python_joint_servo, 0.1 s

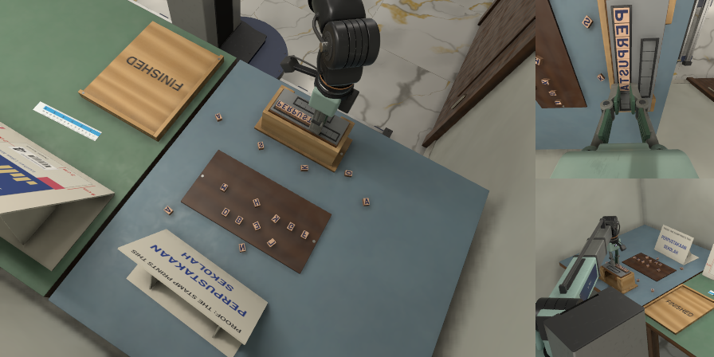R joints 49 89 153 135 0 -88 -49, 541 -564 107, 0 0 -100, 0 100 0, 15. Torso joints 644. Camera 603 -978 743, -13 36 -92, 86 50 7
arm.servo_j([0.854, 1.545, 0.153, 0.135, -0.003, -1.544, -0.856])
arm.gripper.move(0.015)
torso.move(0.644)

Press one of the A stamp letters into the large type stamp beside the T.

arm.servo_j([0.854, 1.547, 0.154, 0.135, -0.001, -1.548, -0.856])
arm.gripper.move(0.000)
